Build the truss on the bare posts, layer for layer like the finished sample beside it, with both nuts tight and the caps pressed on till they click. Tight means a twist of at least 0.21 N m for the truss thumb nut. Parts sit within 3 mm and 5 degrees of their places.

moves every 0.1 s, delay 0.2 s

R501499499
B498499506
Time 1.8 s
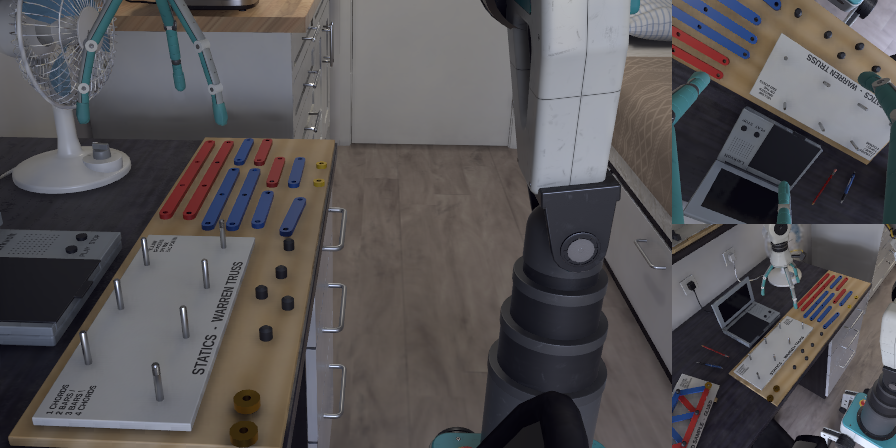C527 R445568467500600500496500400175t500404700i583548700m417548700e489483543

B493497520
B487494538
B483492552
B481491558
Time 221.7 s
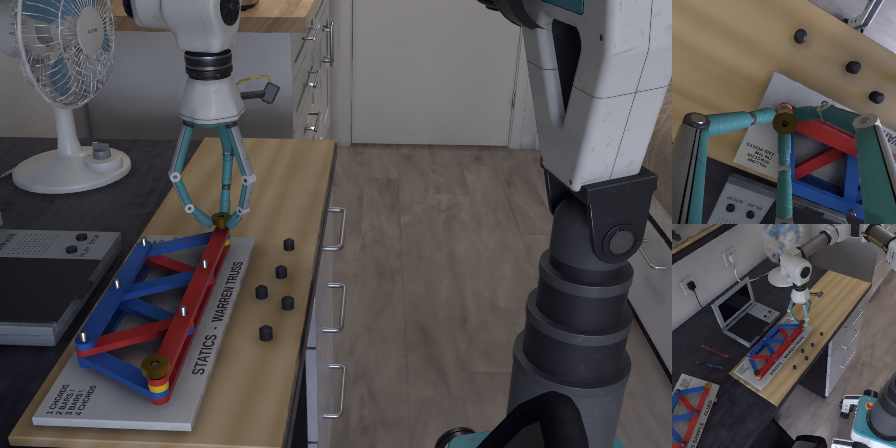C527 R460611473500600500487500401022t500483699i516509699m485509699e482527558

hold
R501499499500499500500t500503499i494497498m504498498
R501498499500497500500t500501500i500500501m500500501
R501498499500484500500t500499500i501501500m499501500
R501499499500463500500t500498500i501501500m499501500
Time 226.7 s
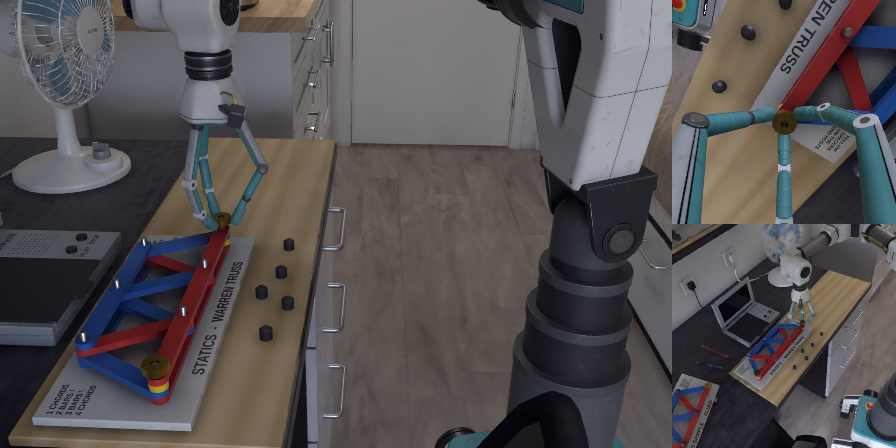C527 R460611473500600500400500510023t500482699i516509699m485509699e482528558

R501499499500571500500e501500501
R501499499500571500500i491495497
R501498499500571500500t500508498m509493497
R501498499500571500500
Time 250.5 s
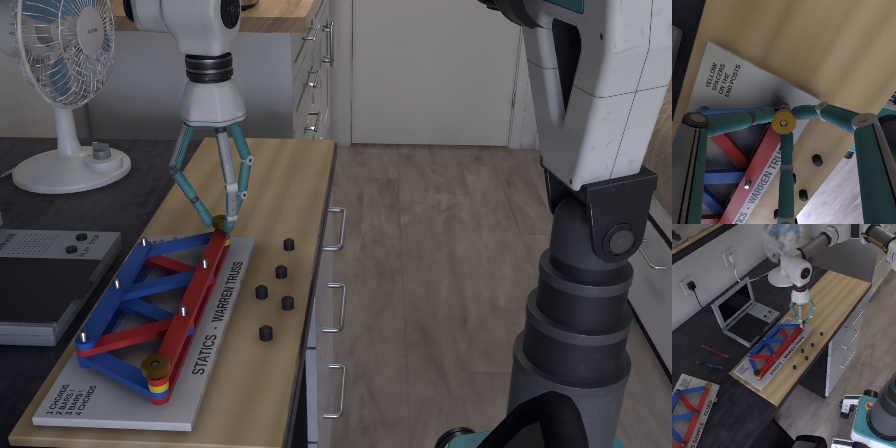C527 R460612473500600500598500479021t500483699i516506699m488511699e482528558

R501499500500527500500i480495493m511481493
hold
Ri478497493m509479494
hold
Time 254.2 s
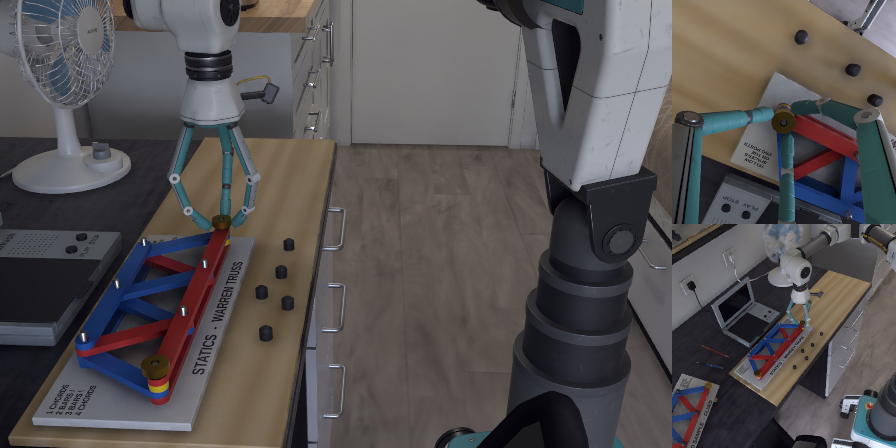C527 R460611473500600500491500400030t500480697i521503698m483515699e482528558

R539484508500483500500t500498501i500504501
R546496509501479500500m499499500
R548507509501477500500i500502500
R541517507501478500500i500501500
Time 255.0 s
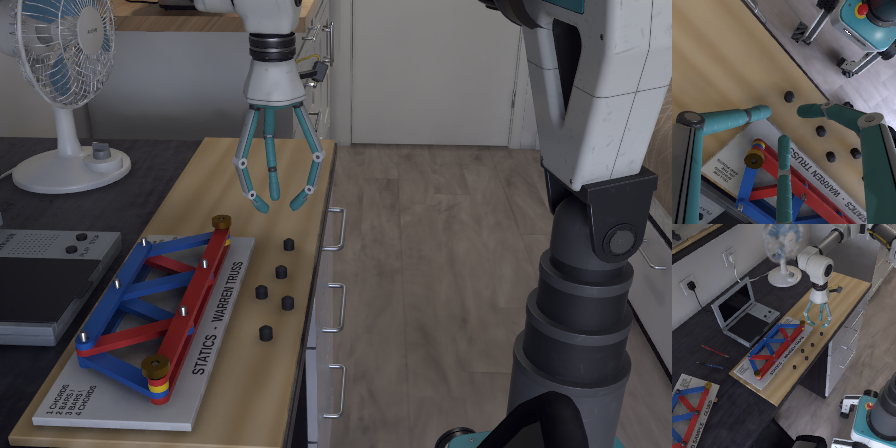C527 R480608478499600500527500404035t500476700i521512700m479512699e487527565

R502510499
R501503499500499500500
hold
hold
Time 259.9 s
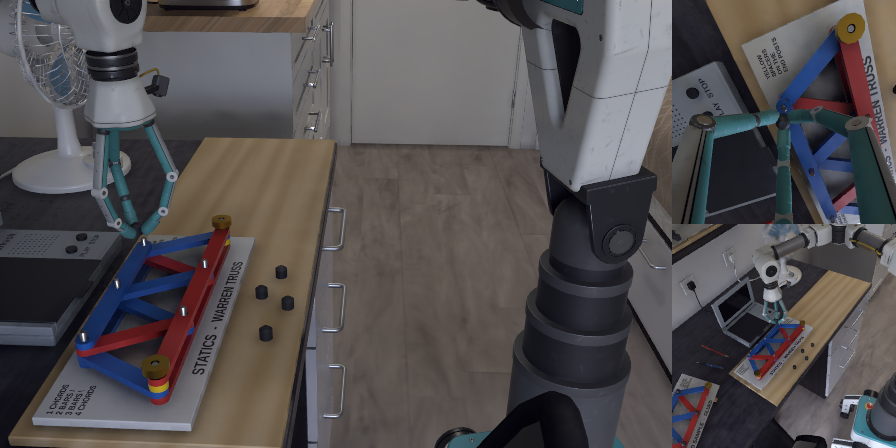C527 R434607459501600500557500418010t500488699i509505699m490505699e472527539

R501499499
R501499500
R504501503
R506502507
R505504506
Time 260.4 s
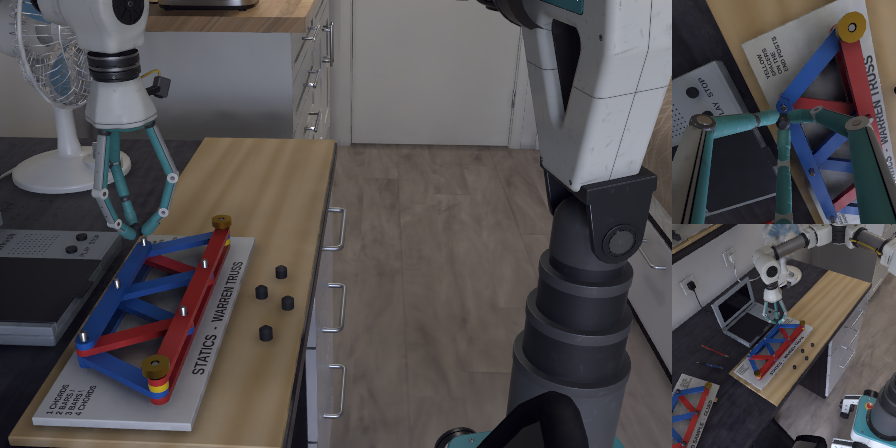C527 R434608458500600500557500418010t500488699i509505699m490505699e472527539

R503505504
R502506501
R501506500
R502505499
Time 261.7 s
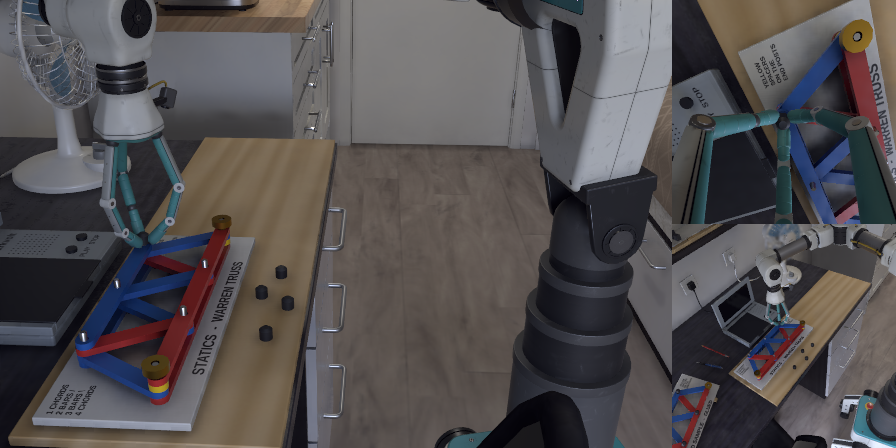C527 R435612461500600500557500418010t500487699i510505699m490505699e473529541

Rt500498500i501501500m499501500
Rt500498500i502501500m498501500
Rt500497500i503501500m497501500
Rt500498500i503502500m497502500
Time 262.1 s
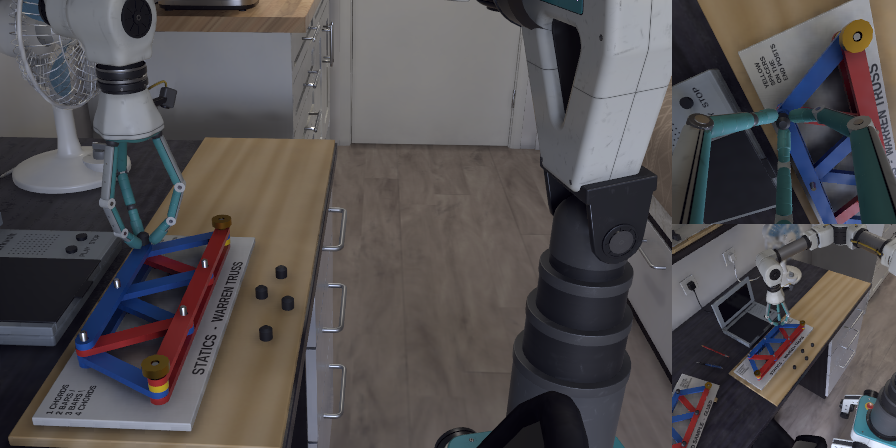C527 R435612461500600500557500418015t500485699i511507699m488507699e473529541

hold
Ri502501500
hold
R501495499t500499500
R501490499
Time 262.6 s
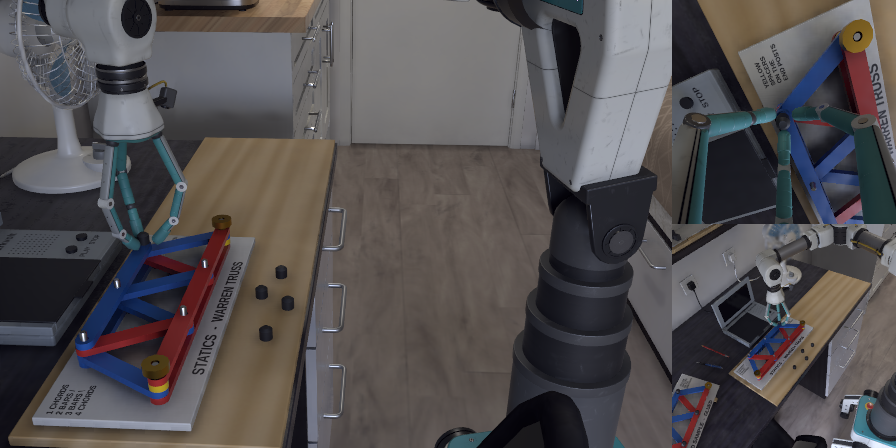C527 R435612461500600500557500418022t500483699i515509699m485509699e473529541

R502486499
R502485498
R504488494
R506491491
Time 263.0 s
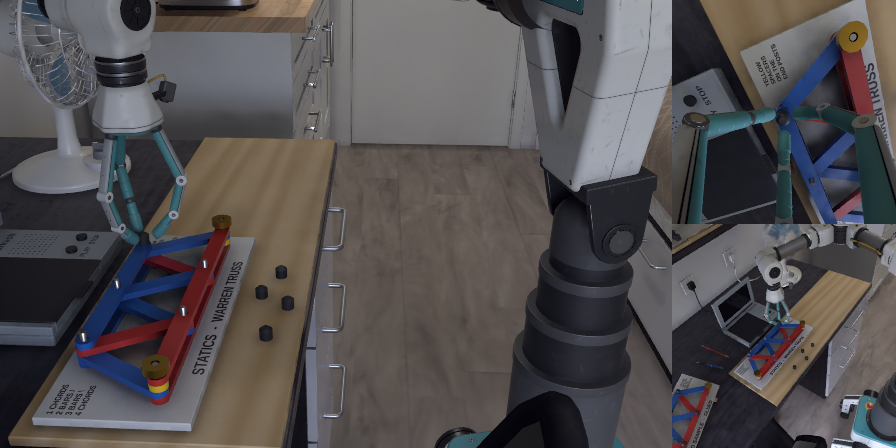C527 R435609460500600500557500418023t500482699i516509699m485509699e473528541

R508496489
R507499491
R505504494
R502507498
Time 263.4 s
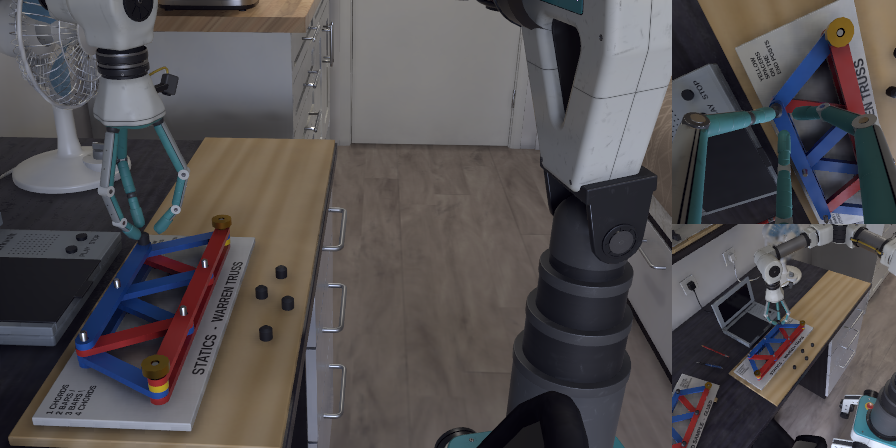C527 R437607458500600500557500418023t500482699i516509699m485509699e472527540

R501509500
R500509501
R500513501t500499501
R499516501
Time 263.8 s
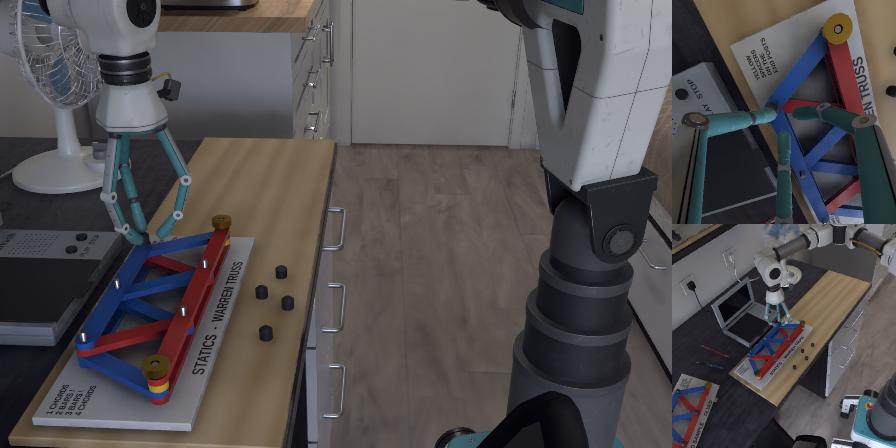C527 R438608457499600500557501418022t500483698i516509699m485509699e472528539

R500516501t500497503
hold
Rt500494504
Rt500492505
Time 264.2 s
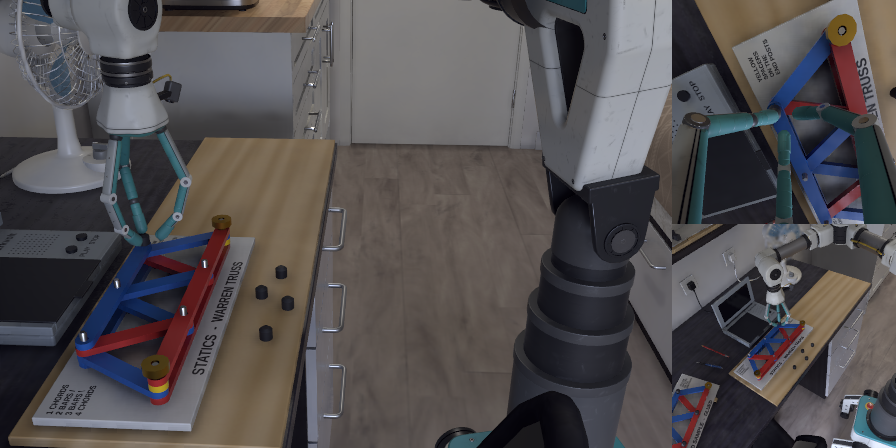C527 R437609458498600501557501418020t500486697i516509699m485509699e472528539

R501515499
Rt500491505
R501513499t500490505
R501508498t500489506
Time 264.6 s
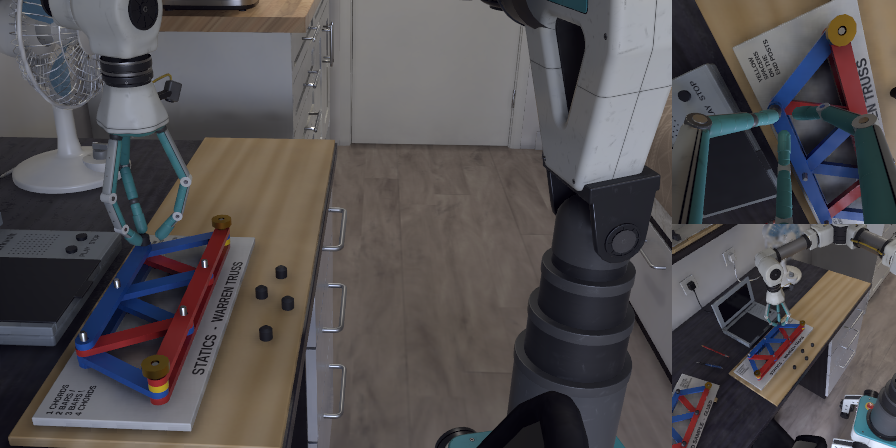C527 R437609458498600501557502418020t500486698i516509699m485509699e472528539

R502503498
R502496498e501497502
R504491499t500490503e502494504
R507486500
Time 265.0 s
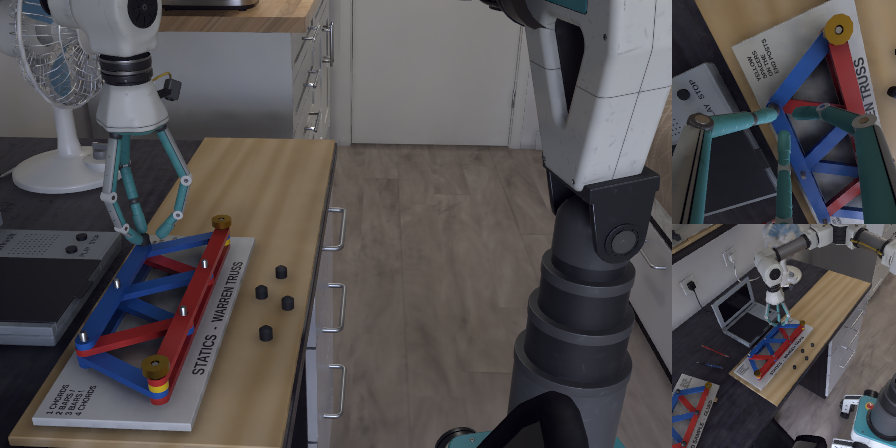C527 R438608457499600501557502418022t500483701i516509699m485509699e472528538

R518483500499499499500t500500499
R531486500499498500500t500506497
R544491500500497500500t500506497
R555495500500497500500t500504498
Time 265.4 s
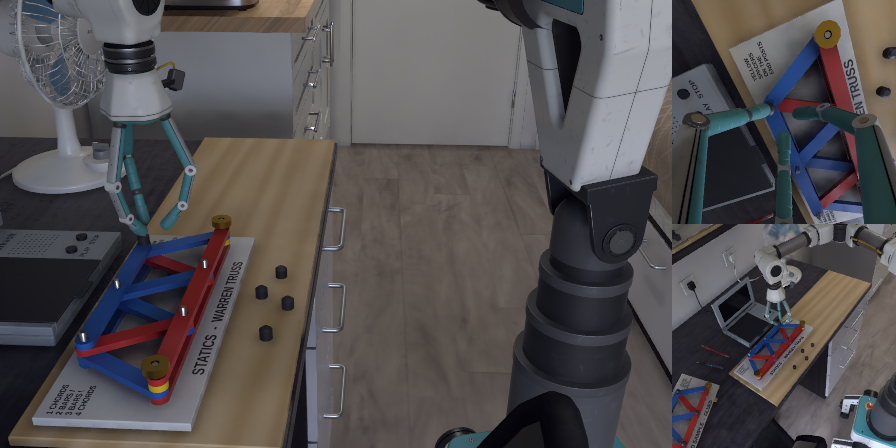C527 R441604457500600500557500418026t500476702i516509699m485509699e472525540

R562498500500497500500
R566501500500497499500e506499512
R563506500500497499500
R558511500500497499500
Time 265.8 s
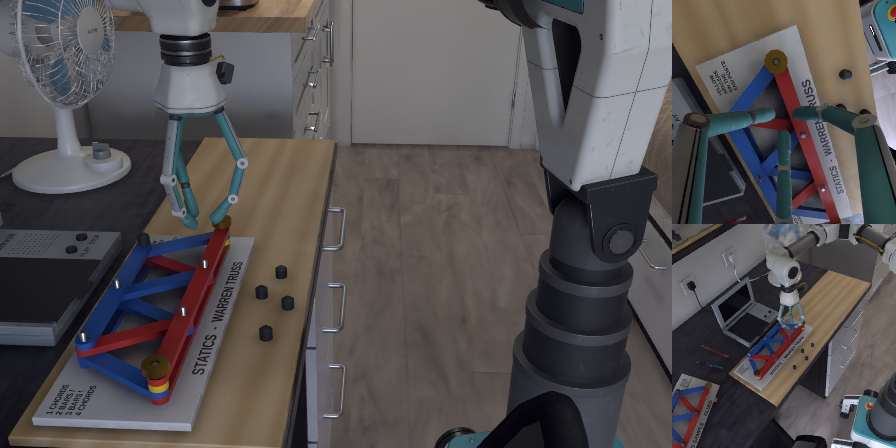C527 R458603458499600500560500420023t500482700i516509699m485509699e474524544

R547517499500497499500
R536522500
R523523499501498499500
R514522500
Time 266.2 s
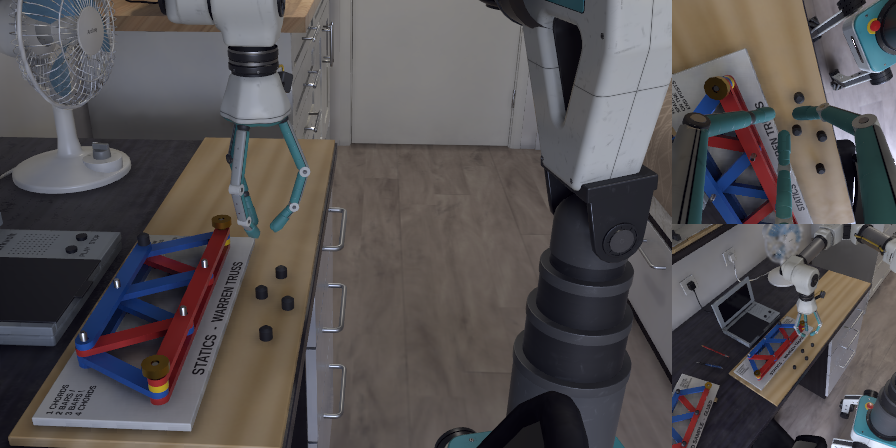C527 R477607458499600500563500422023t500482700i516509699m485509699e475525546

R506517499
hold
hold
hold
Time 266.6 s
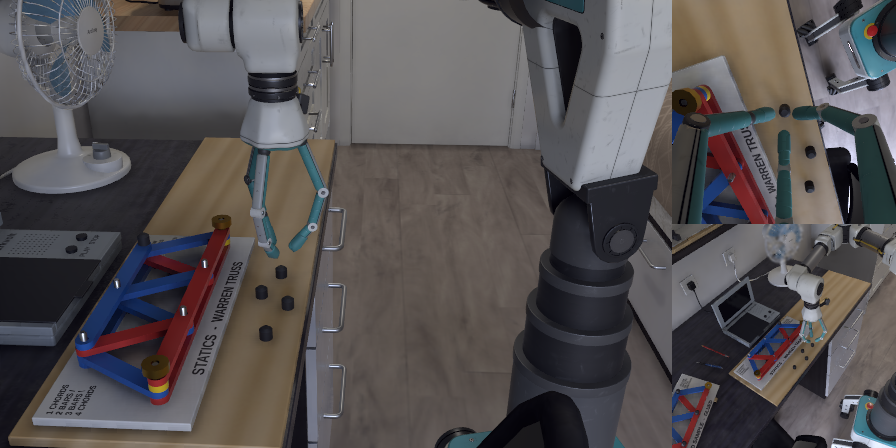C527 R481614458500600500564500423023t500482700i516509699m485509699e475529545

hold
R501505499
R501510499
R501514499
R501514499
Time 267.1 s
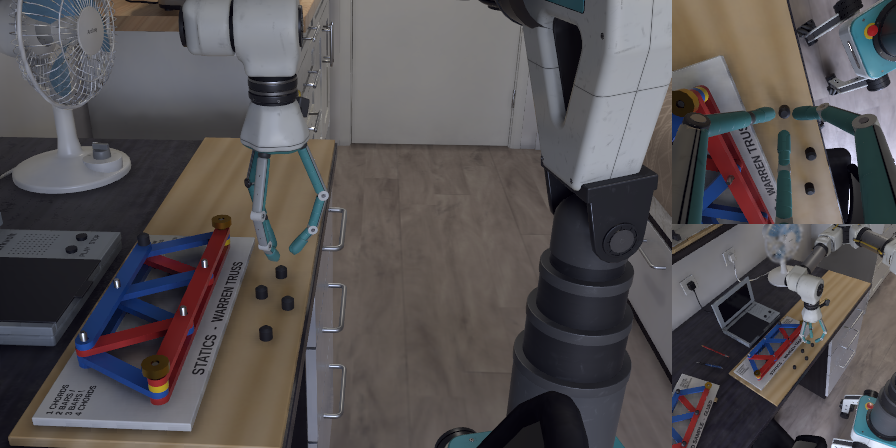C527 R481615458500600500564500423023t500482700i516509699m485509699e475530545

R502513499
R501511499e500504501
R501509499e500501502
R501506499e500500502
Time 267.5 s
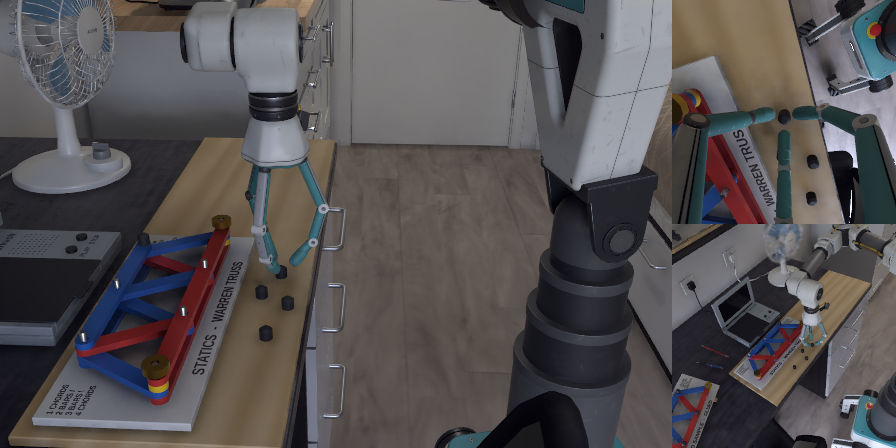C527 R481620458500600500564500423023t500482700i516509699m485509699e474532545

Re501502502
R501501499
R501500499
hold
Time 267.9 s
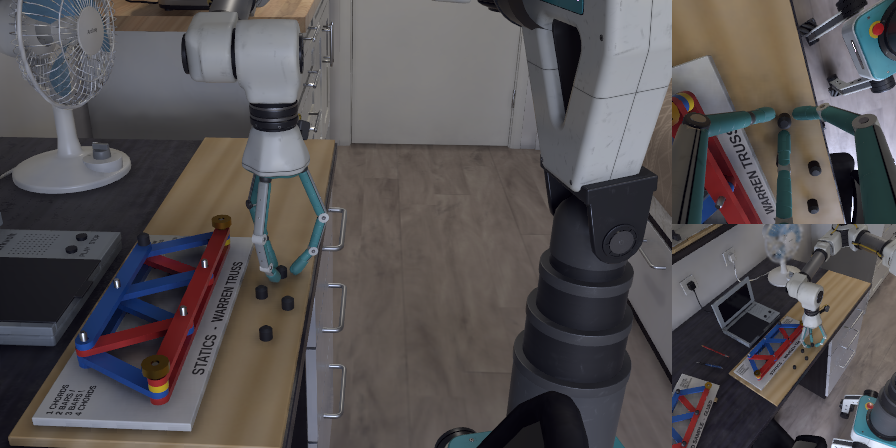C527 R481623458500600500564500423023t500482700i516509699m485509699e474533544

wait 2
Rt500505500i496498500m504498500
hold
Rt500505500i496498500m504497500
Rt500505500i496498500m504497500
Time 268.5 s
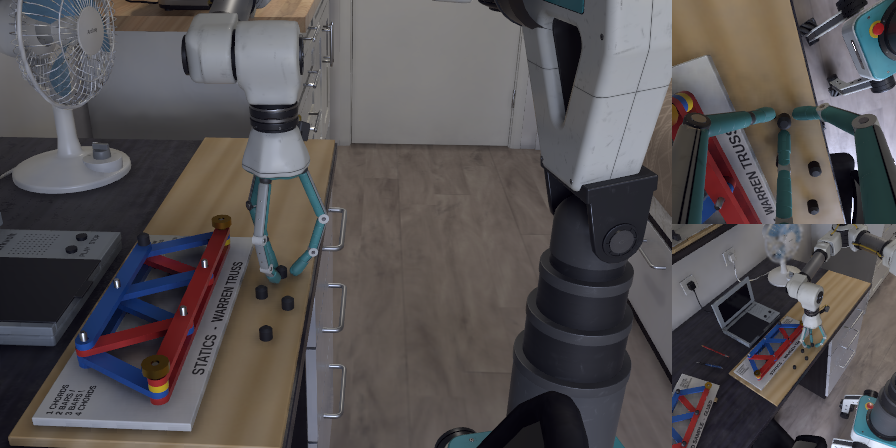C527 R481623458500600500564500423021t500483700i515508699m486508699e474533544

Rt500501500i495498500m504497500
Rt500503498i496498498m504498498
Rt500507497i491495496m509495496
Rt500512496i487492494m514493494
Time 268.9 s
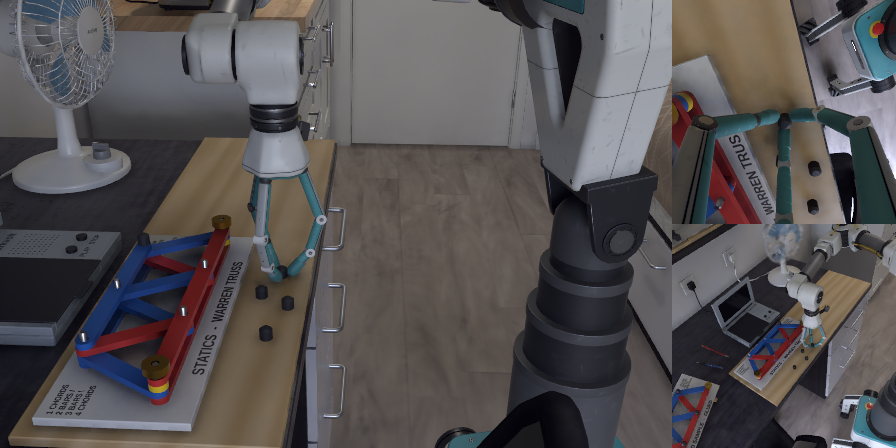C527 R481623458500600500564500423013t500487700i511507700m489506700e474533544

R501495499m514492494
R501488499
R500479499500499500500t500509497i486492495
R499470498500497500500
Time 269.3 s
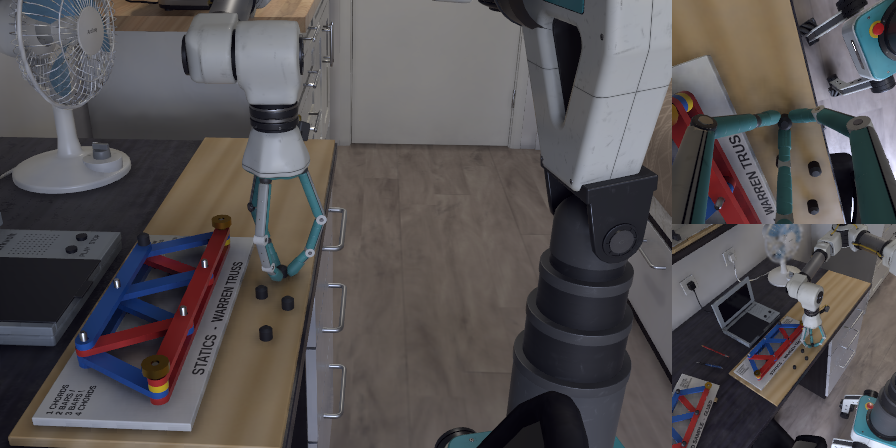C527 R481623458500600500564500423010t500489699i511506699m490507699e474533544

R494463495500494500500
R487458490500491500500
R477462484500489500500
R467471478500488500500
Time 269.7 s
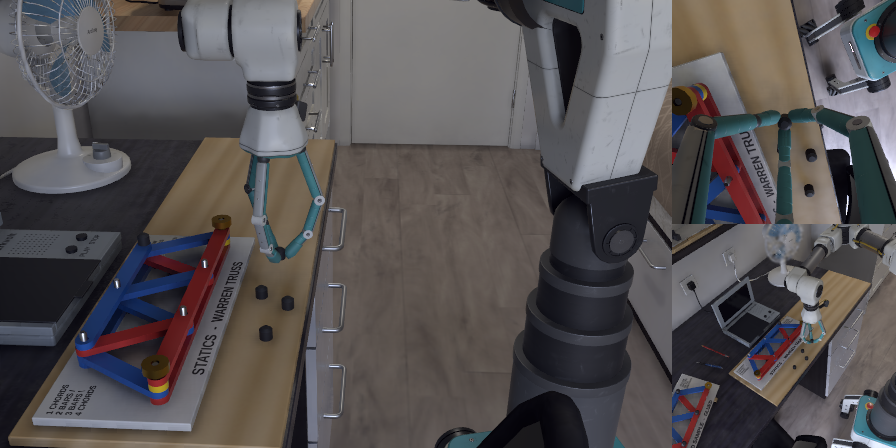C527 R480614457500600500566500425010t500489699i511506699m490506699e474529545

R462483475500489500500e492491479
R461492474500490500500
R465499477500491501500
R471503481500493501500
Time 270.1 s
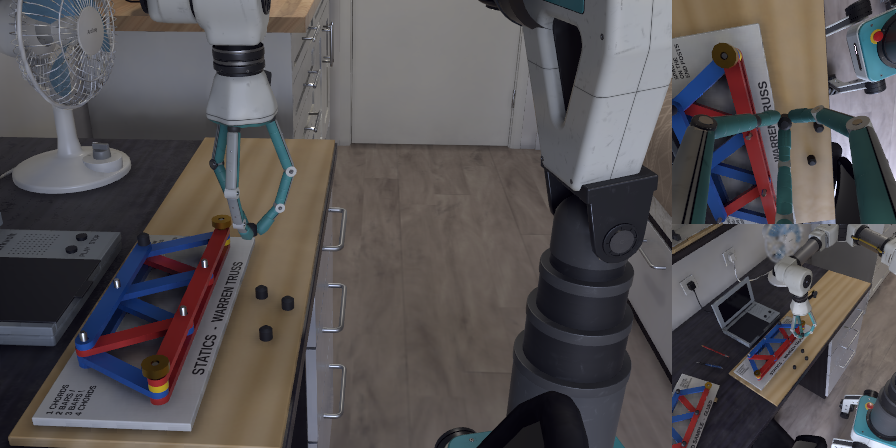C527 R471604451501600500575500434010t500489699i511506699m490506699e472524539

R479508486500495501500
R487511491i486493494m513491495
R494511495
hold
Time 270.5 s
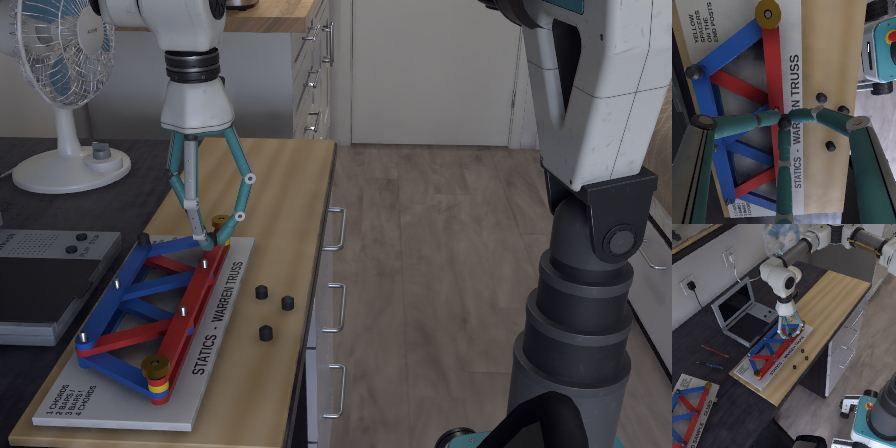C527 R460605444501600500581500441010t500489699i511506699m490506699e470525532

hold
R501500499
hold
hold
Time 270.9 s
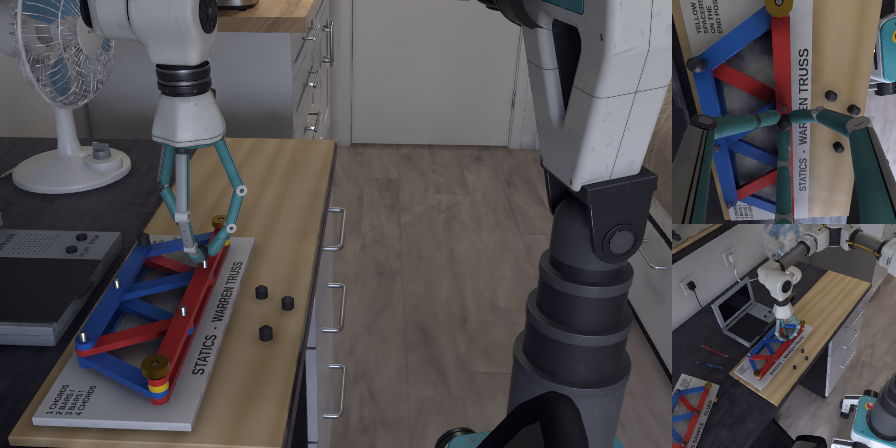C527 R458608443500600500582500442010t500489699i510506699m489506699e469526531

R501500502
R501501505
R501501507
R501502507i487493495m515492494
R501503504
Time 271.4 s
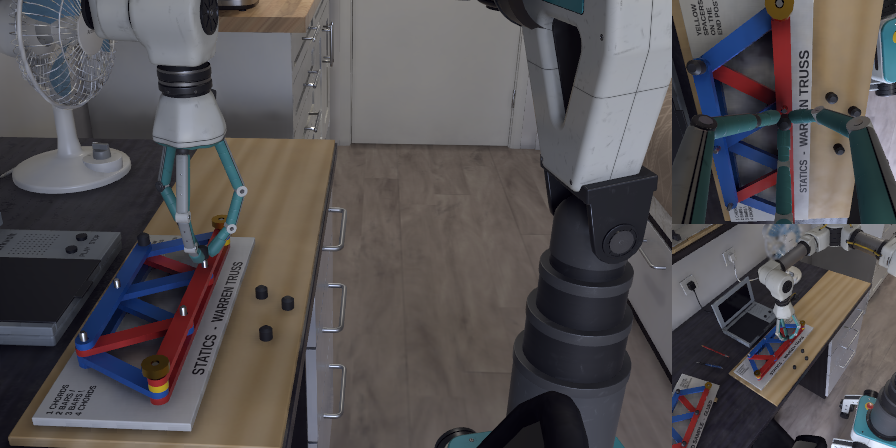C527 R458608444500600500582500442010t500489699i510506699m489506699e470526531

R501504502
R501505500
R501505499
R501505499
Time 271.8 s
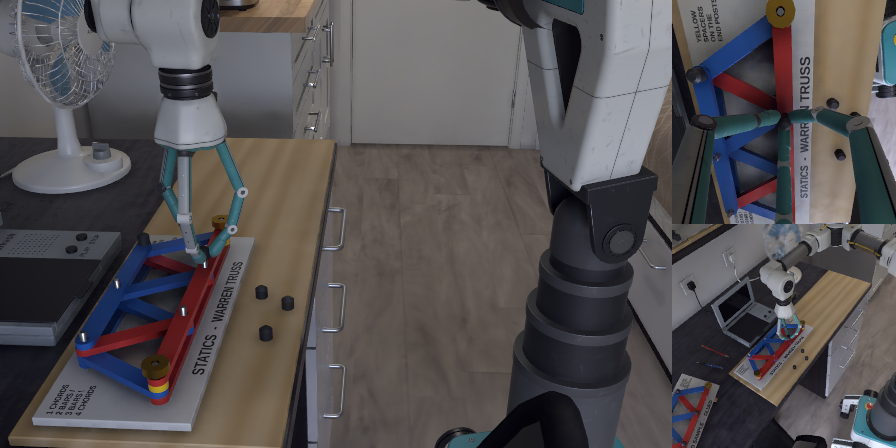C527 R458609446500600500582500442010t500489699i510506699m490506699e470527533

R501505499
hold
hold
hold
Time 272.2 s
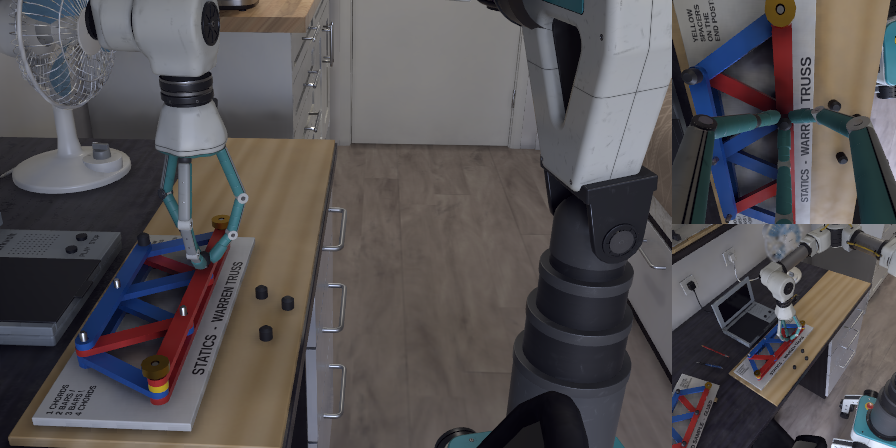C527 R458612446500600500582500442010t500489699i510506699m490506699e470528533

hold
Rt500504498i493496497m507496497
Rt500501500i500500501m500500501
Rt500499500i501500500m499500500
Rt500498500i501501500m499501500
Rt500498500i501501499m498501499
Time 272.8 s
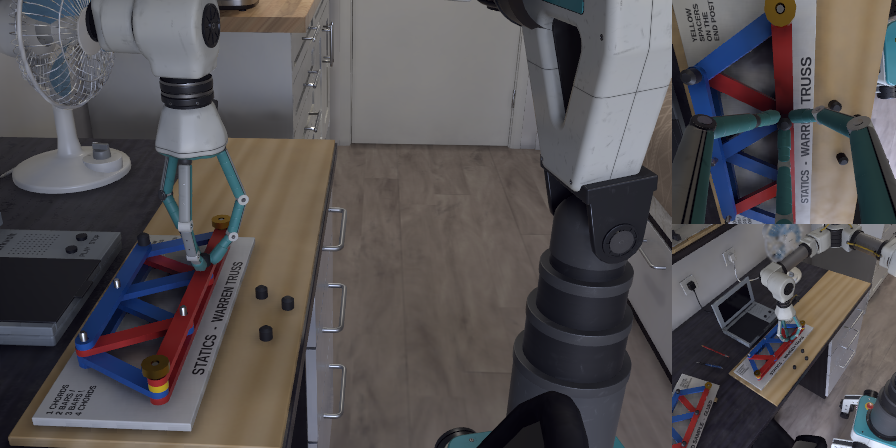C527 R458612446500600500582500442012t500488699i511507699m489507700e470528533

Rt500497500i502501500
Ri503501500m497501500
Rt500497500m498501500
hold
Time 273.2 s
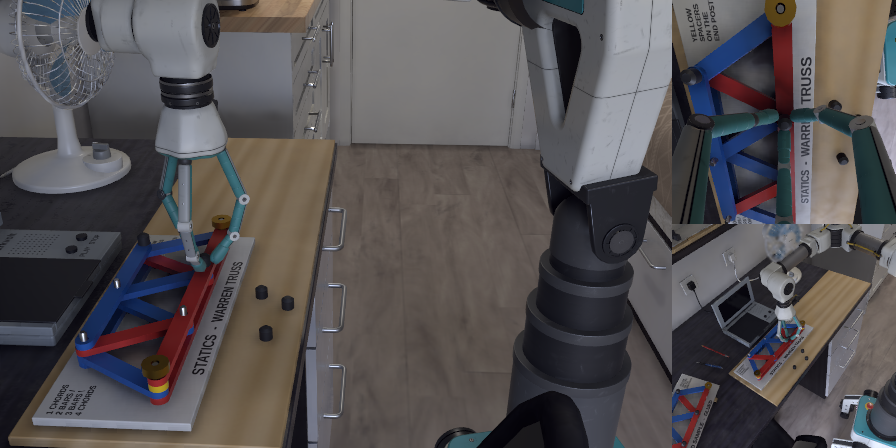C527 R458612446500600500582500442017t500486699i512508699m487508699e470528533

hold
R501497499
R501493499i501500500
R502489499
R503486498
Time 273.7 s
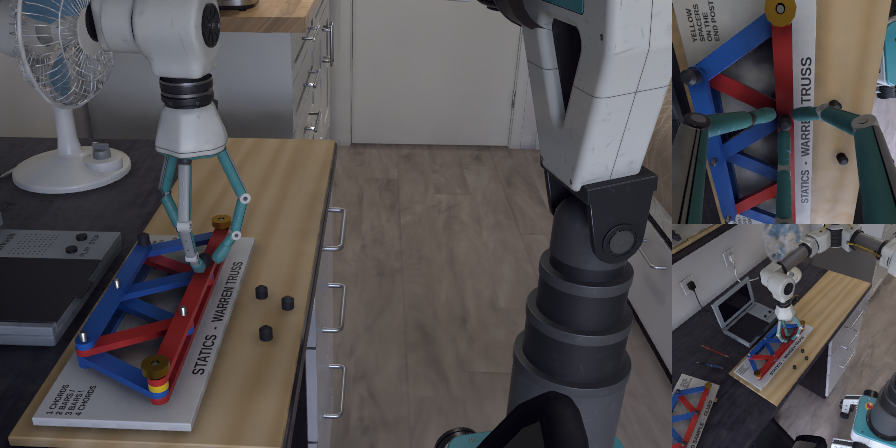C527 R458612446500600500582500442022t500483699i515509699m485509699e470528533

R506486496
R509489493
R511494492
R511498492
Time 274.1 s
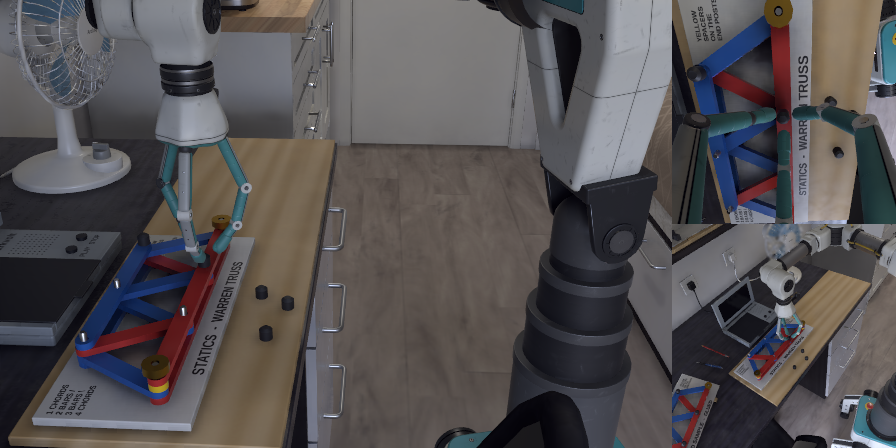C527 R459608445500600500581500442022t500483699i516509699m485509699e470527533

R508502495
R504505497
R501508499
R499510500
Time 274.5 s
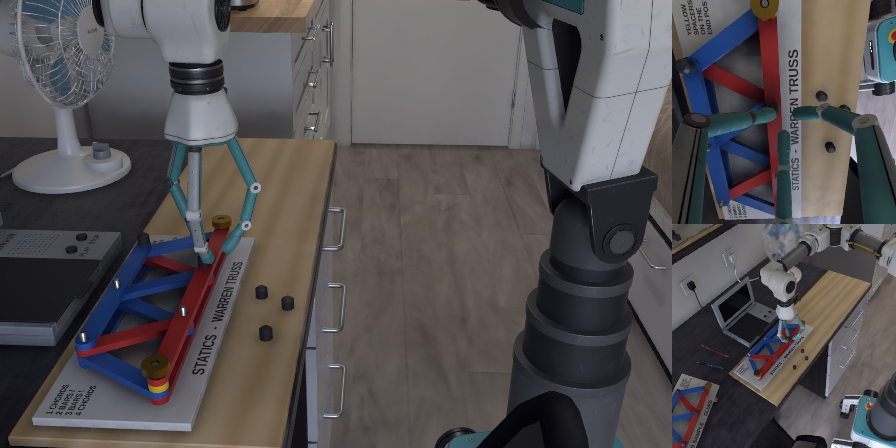C527 R462607443500600500581500442022t500483699i516509699m485509699e470526531

R499512501t500499501
R499515501t500498502
R499517501t500496503
Rt500494503
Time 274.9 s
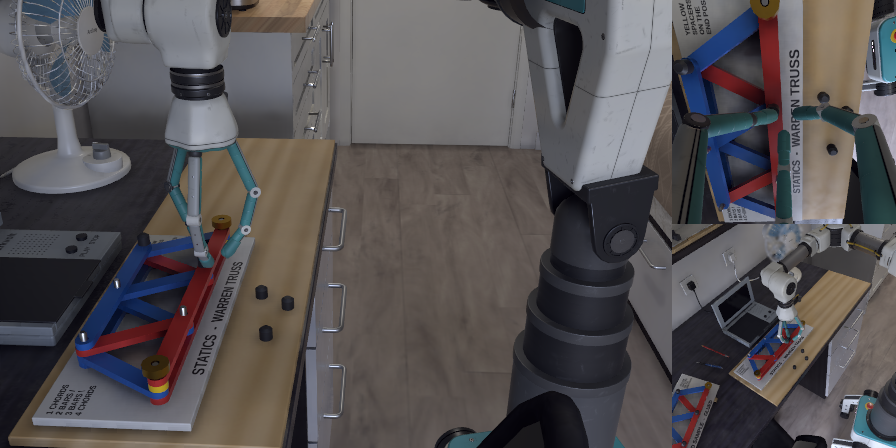C527 R461609443499600500581501442020t500486697i516509699m485509699e469527531

Rt500492504
Rt500490505
Rt500488506
Rt500487506
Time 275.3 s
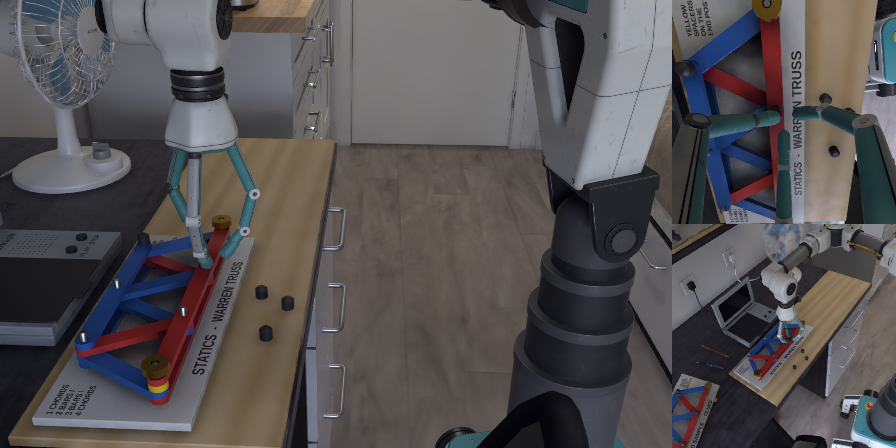C527 R461609444498600500581502442018t500488696i516509699m485509699e469527531

R501514499t500486507
R501511499
R502506499t500486506
R502500499
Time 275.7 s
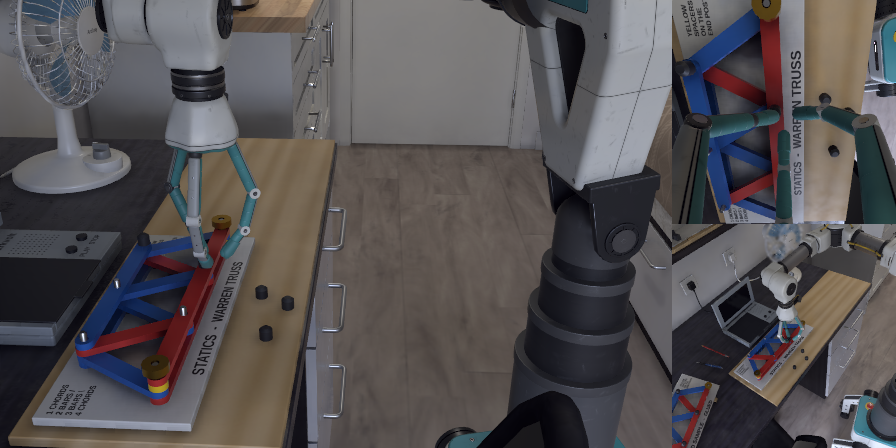C527 R461609444498600501581502442020t500487698i516509699m485509699e469527530

R502494499
R504489500t500488504
R508485501t500491502
R520484501499502500500t500505498e503490507
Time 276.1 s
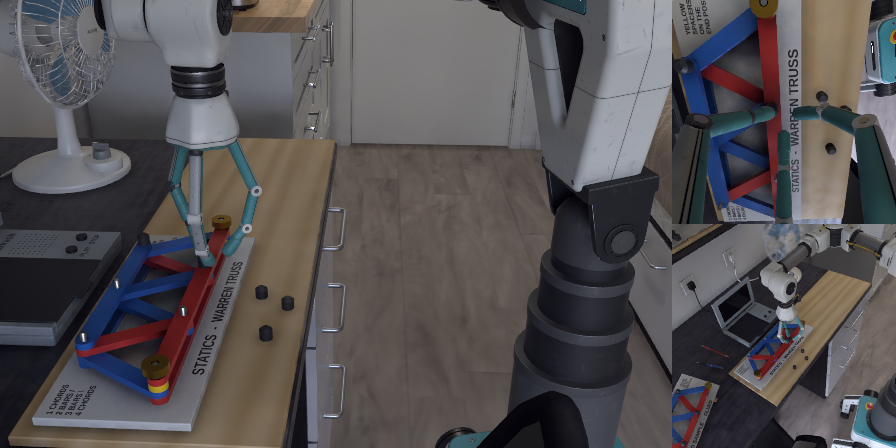C527 R462608443499600501581501442026t500476702i516509699m485509699e469527530

R530490502500503500500t500509496
R534501503500505500500
R533512502500505500500
R525521502500505500500t500501500
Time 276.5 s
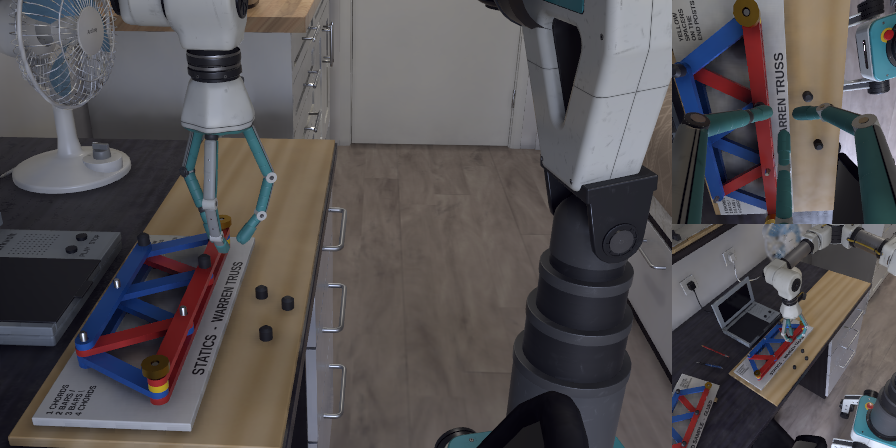C527 R468604444500600500580500440024t500480700i516509699m485509699e470524532

R516525501500504499500
R509524500
R504520499
R502512499
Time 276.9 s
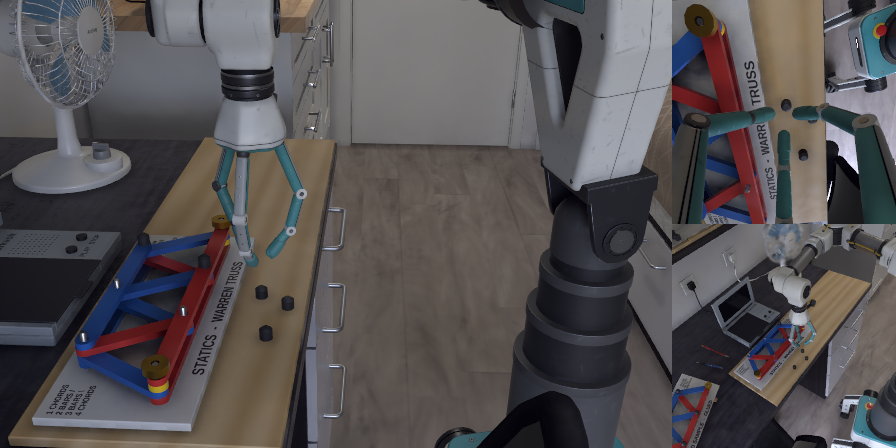C527 R475610445500600500577500436023t500482700i516509699m485509699e470526532

hold
hold
hold
hold
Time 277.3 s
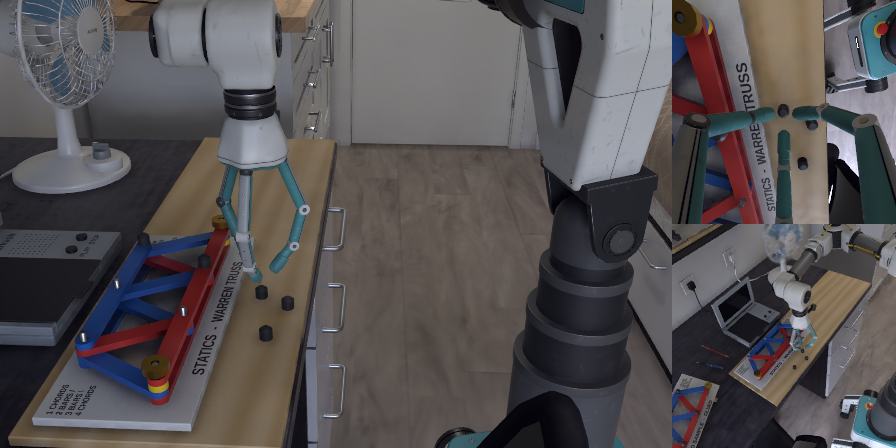C527 R476615445500600500576500436023t500482700i516509699m485509699e470530532

R501505499
R501510500
R501514500
R501514500
R501513499
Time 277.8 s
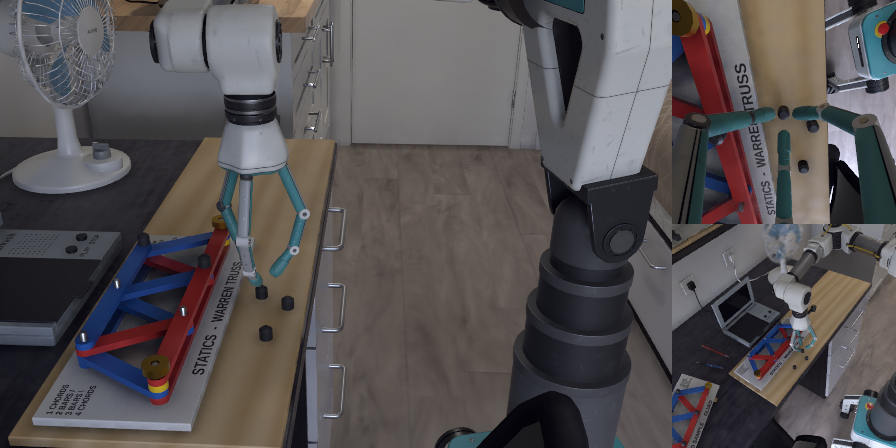C527 R476617445500600500577500436023t500482700i516509699m485509699e470530532

R501511499
R501509499
R500506500
R501504500
